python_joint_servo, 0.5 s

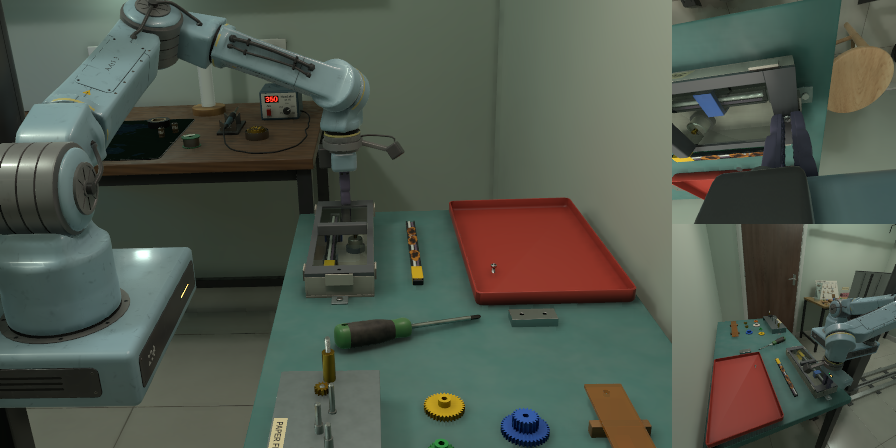R joints -87 68 -72 101 47 81 145, 424 380 54, 1 0 -100, -9 100 0, 8. Torso joints 450. Base. Camera 481 -853 498, -6 93 -37, 100 4 -5
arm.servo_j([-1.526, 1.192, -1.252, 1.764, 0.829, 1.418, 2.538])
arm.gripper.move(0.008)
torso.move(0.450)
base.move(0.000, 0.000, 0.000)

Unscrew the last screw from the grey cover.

arm.servo_j([-1.455, 1.069, -1.076, 1.747, 0.744, 1.237, 1.911])
arm.gripper.move(0.000)
